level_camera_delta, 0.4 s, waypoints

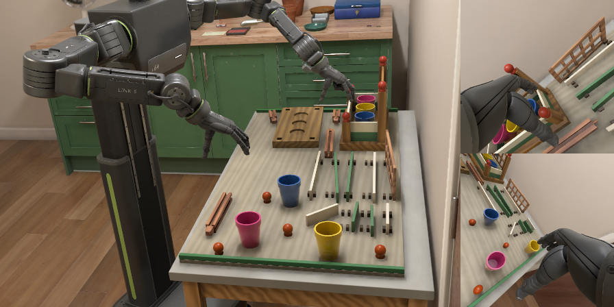R -73 590 1267, 0 100 0, 99 0 16, 81, tips 13 -10 103, 18 89 104, 3 90 105, -11 90 102, -24 88 86. L 292 697 1837, 0 100 -1, -97 0 22, 81, tips 13 11 103, 20 -89 104, 5 -90 105, -8 -33 56, -18 -33 50. Base. Camera 910, -4 43 90, 99 10 0

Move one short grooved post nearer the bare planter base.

R500500500 L499505504500499500500t500500500i500500500m500500500r500500500l500500501
